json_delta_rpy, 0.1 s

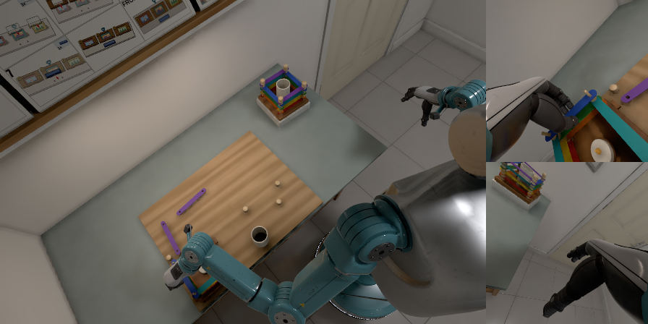R 414 -228 168, 0 0 -100, 100 0 0, 96, tips 15 -12 123, 21 106 124, 4 106 125. L 158 727 106, -3 3 -100, 30 -95 -4, 15, tips 15 -32 124, 21 -62 125, 4 -61 126. Base. Camera -4 452 1070, 45 -4 -89, -31 -94 -12

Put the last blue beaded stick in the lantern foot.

{"left": {"grip": 0.13, "thumb": {"thumb_x": 0.0, "thumb_y": 1.0, "thumb_z": 1.0}}}
